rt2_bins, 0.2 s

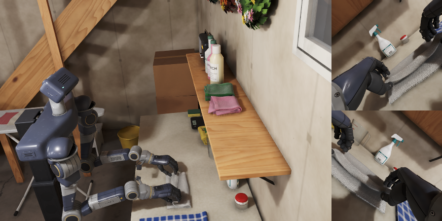R 522 -99 41, 49 10 -87, 85 17 50, 24, tips 15 27 124, 21 65 125, 4 66 125, -13 65 122, -28 67 110. L 521 98 42, 50 -8 -86, -85 16 -50, 21, tips 15 -28 124, 21 -64 125, 4 -65 125, -13 -65 122, -28 -66 110. Base. Camera 560 -1302 1170, -3 89 -46, 100 -2 -9

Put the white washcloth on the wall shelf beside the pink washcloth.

0 127 128 129 128 128 128 172 128 129 128 128 128 128 128 128 128 128 129 128 128 128 128 127 128 129 128 128 128 174 128 126 128 128 128 128 128 128 128 128 128 128 128 127 128 128 128 128
